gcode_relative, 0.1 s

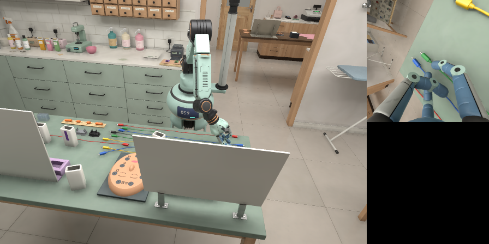R 427 251 48, 1 63 -78, 1 -78 -63, 26, tips 0 28 102, 15 8 147, -15 9 147. Base. Camera 1378 95 755, -84 -8 -54, -12 99 4

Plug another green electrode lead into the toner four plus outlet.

G91 G1 X-0.6 Y1.3 Z-3.1 A0.0 B0.0 C0.0 S26.2
